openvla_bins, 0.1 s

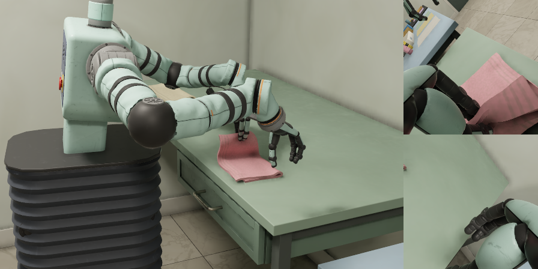R 197 62 1332, 0 94 34, 85 -18 50, 45, tips 13 11 105, 18 68 105, 4 68 105. L 119 11 1670, 1 95 30, -33 -28 90, 6, tips 13 -18 104, 16 -37 103, 5 -36 104. Base. Camera 1445, 0 -94 -33

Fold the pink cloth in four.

128 128 128 128 128 128 141 128 128 128 128 128 128 128 128 128 134 134 114 144 126 133 0 128 128 128 128 128 128 128 128 128 128 128 128
